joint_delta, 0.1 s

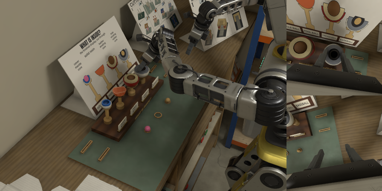R joints 108 59 -108 115 -95 76 56, 450 -249 165, 26 0 -97, 0 -100 0, 69. L joints 83 -6 -84 52 54 -76 -119, 613 -63 127, 49 1 -87, 0 -100 -1, 44. Torso joints 450. Base. Camera 54 1018 992, 35 -68 -65, -89 -46 0

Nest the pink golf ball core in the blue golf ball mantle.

L503501502502502497499508 B500500500
